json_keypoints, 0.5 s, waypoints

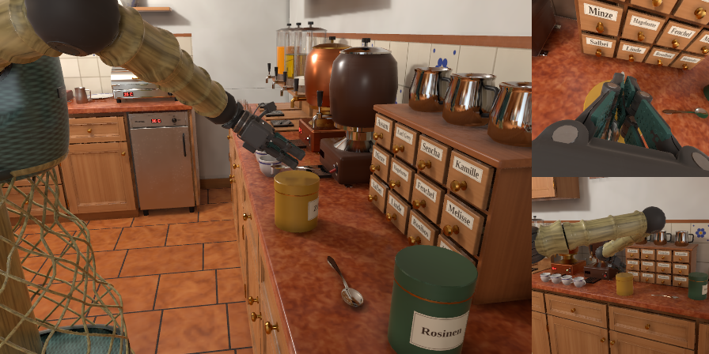R 817 -234 184, 81 -15 -57, -19 -98 -1, 4. Camera 610 -1202 495, 13 93 -35, 99 -14 -1
{"arm": {"points": [720.4, -215.5, 252.5, 819.5, -221.9, 184.0, 814.9, -245.5, 183.7]}}

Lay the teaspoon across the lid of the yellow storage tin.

{"arm": {"points": [724.9, -225.2, 230.7, 823.7, -234.2, 162.5, 819.8, -253.8, 162.4]}}
